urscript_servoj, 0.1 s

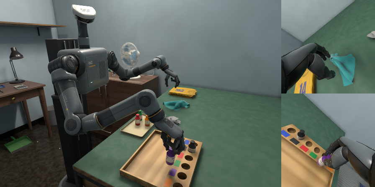R joints 24 24 -5 99 16 -84 20, 641 -303 123, -1 0 -100, 100 -10 -1, 12, tips 17 32 123, 25 58 124, 6 63 125, -14 43 56. L joints -1 52 11 121 48 -80 17, 520 417 170, 0 0 -100, -100 0 0, 50, tips 17 -13 123, 27 -80 125, 6 -80 124, -13 -40 66. Torso joints 631. Base. Camera 706 -849 536, -32 89 -33, 94 33 0
servoj([0.4198, 0.4266, -0.0917, 1.7263, 0.2863, -1.4689, 0.3501]) # right
rq_move(224) # right
set_thumb([0.017, 0.032, 0.123]) # right
set_index([0.025, 0.058, 0.124]) # right
set_middle([0.006, 0.063, 0.125]) # right
set_ring([-0.014, 0.043, 0.056]) # right
servoj([-0.0159, 0.8998, 0.1959, 2.1050, 0.8319, -1.4004, 0.2973]) # left
rq_move(121) # left
set_thumb([0.017, -0.013, 0.123]) # left
set_index([0.027, -0.080, 0.125]) # left
set_middle([0.006, -0.080, 0.124]) # left
set_ring([-0.013, -0.040, 0.066]) # left
set_torso([0.631])
set_base([0.000, 0.000, 0.0000])

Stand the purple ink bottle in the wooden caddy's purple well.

servoj([0.4934, 0.4452, -0.0870, 1.5801, 0.3104, -1.3948, 0.3150]) # right
rq_move(255) # right
set_thumb([0.017, 0.040, 0.121]) # right
set_index([0.025, 0.056, 0.123]) # right
set_middle([0.006, 0.057, 0.122]) # right
set_ring([-0.013, 0.043, 0.056]) # right
servoj([-0.0166, 0.8997, 0.1972, 2.1046, 0.8332, -1.4002, 0.2962]) # left
rq_move(120) # left
set_thumb([0.017, -0.013, 0.124]) # left
set_middle([0.006, -0.080, 0.125]) # left
set_base([0.000, 0.000, 0.0002])
